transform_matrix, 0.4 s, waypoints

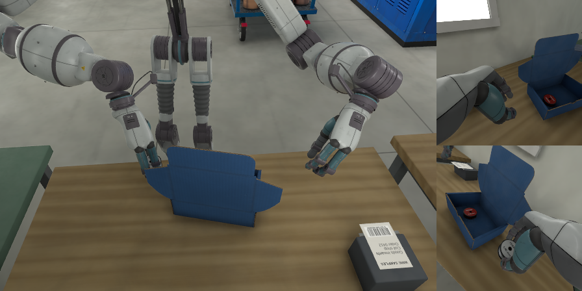R 632 48 917, -3 9 -100, 91 42 1, 49, tips 21 23 153, 30 92 154, 6 92 154. L 631 493 965, 2 -46 -89, -99 9 -7, 27, tips 21 -34 153, 30 -82 154, 6 -82 154. Base. Camera 1181 303 1542, -71 -8 -70, -10 99 -1
right matrix: -0.416 0.909 -0.034 0.632 0.905 0.418 0.086 0.048 0.093 0.005 -0.996 0.917; gripper: 0.049; thumb: 0.021 0.023 0.153; index: 0.030 0.092 0.154; middle: 0.006 0.092 0.154
left matrix: -0.110 -0.994 0.020 0.631 -0.886 0.089 -0.456 0.493 0.451 -0.068 -0.890 0.965; gripper: 0.027; thumb: 0.021 -0.034 0.153; index: 0.030 -0.082 0.154; middle: 0.006 -0.082 0.154
base: 0.000 0.000 0.000

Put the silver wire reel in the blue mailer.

right matrix: -0.562 0.825 -0.059 0.649 0.821 0.565 0.082 0.197 0.101 -0.003 -0.995 0.921; gripper: 0.035; thumb: 0.023 0.051 0.147; index: 0.029 0.074 0.150; middle: 0.006 0.082 0.152
left matrix: -0.109 -0.994 0.020 0.631 -0.886 0.089 -0.456 0.494 0.451 -0.067 -0.890 0.965; thumb: 0.022 -0.034 0.154; index: 0.030 -0.082 0.155; middle: 0.006 -0.083 0.154
